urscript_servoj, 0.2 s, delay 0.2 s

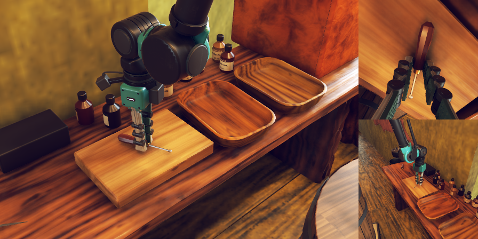R joints -20 57 160 0 90 -19, 782 167 58, 0 0 -100, 63 -78 0, 18. Camera 123 444 653, 70 -39 -60, -49 -87 0
servoj([-0.3467, 0.9876, 2.7882, 0.0001, 1.5720, -0.3310])
rq_move(216)

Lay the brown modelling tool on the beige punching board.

servoj([-0.3455, 0.9898, 2.7900, 0.0003, 1.5728, -0.3320])
rq_move(161)
